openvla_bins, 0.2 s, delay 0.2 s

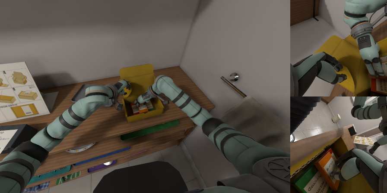R -20 48 624, -12 43 90, -95 22 -23, 22, tips 12 23 104, 17 58 106, 3 56 106. L -98 -32 563, 13 27 95, -42 89 -19, 18, tips 13 -24 105, 18 -54 106, 4 -55 105. Base. Head -10 45. Camera 1418, 1 -65 -76

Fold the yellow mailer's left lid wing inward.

128 128 128 128 128 128 96 128 128 128 129 127 128 128 128 128 128 127 130 130 126 126 60 128 128 128 128 128 128 128 128 128 128 128 128 128 128
